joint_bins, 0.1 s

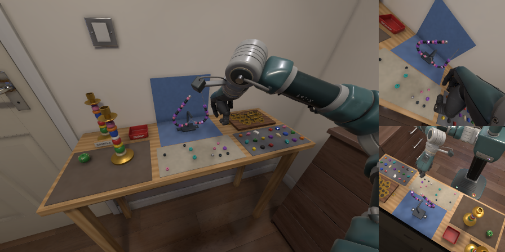R joints 123 65 -93 115 -99 92 -131, 493 -255 153, -3 -13 -99, 100 -8 -2, 14, tips 17 26 107, 18 67 108, 6 44 74, -10 40 66, -21 40 59. Torso joints 442. Base. Head -18 33. Camera 137 -31 400, 79 -25 -55, -30 -95 0

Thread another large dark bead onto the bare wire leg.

125 137 118 139 119 121 143 38 128 128 128 128 128 128 128 128 128 128 128 128 128 128 128 129 128 128 128 128 128
